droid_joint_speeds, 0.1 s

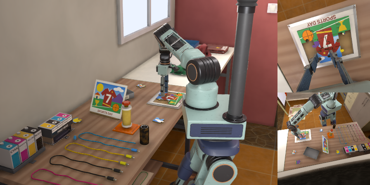R joints 62 73 -36 56 40 61 106, 167 -643 38, 0 -1 -100, 36 93 -1, 47. Torso joints 412. Base. Camera 219 1253 795, 5 -93 -37, -100 -5 -1

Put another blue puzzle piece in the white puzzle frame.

[0.00, 0.03, 0.01, -0.01, 0.01, -0.02, 0.00, 0.69, 0.000, 0.000, 0.000, 0.00]
